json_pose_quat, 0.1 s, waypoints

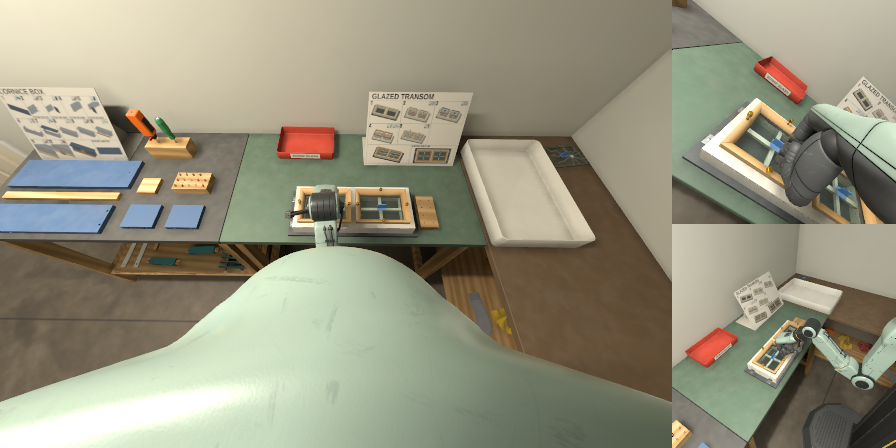R 512 47 124, 1 0 -100, 100 0 1, 0, tips 27 52 97, 23 58 149, 8 53 90, -13 48 80. Base. Head 0 62. Camera 94 0 814, 47 0 -88, 0 -100 0
{"arm": {"position": [0.512, 0.047, 0.124], "rotation": [0.002, 0.708, 0.706, 0.002], "gripper": 0.000, "thumb": [0.027, 0.052, 0.097], "index": [0.023, 0.058, 0.149], "middle": [0.008, 0.053, 0.090], "ring": [-0.013, 0.048, 0.080]}, "base": [0.000, 0.000, 0.000], "head": [0.001, 1.081]}

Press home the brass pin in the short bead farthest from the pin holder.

{"arm": {"position": [0.539, 0.084, 0.135], "rotation": [0.002, 0.708, 0.706, 0.000], "thumb": [0.027, 0.053, 0.096], "index": [0.023, 0.057, 0.149], "middle": [0.008, 0.053, 0.091], "ring": [-0.013, 0.049, 0.080]}, "head": [-0.006, 1.081]}
